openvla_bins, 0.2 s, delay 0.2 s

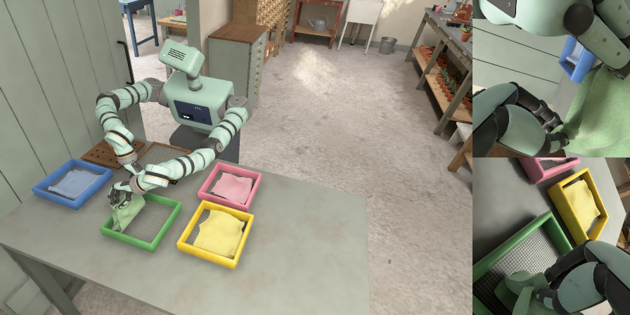R -367 115 1010, -37 80 47, 89 45 -8, 1, tips 13 33 103, 18 45 104, 4 48 105. L -398 159 926, -41 85 33, 88 46 -9, 0, tips 14 -30 104, 18 -43 105, 4 -43 105. Base. Camera 858, 4 -77 -63

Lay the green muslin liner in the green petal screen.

136 133 128 129 129 127 0 128 128 128 128 128 128 128 128 128 136 133 128 128 129 127 0 128 128 128 128 128 128 128 128 128 128 128 128
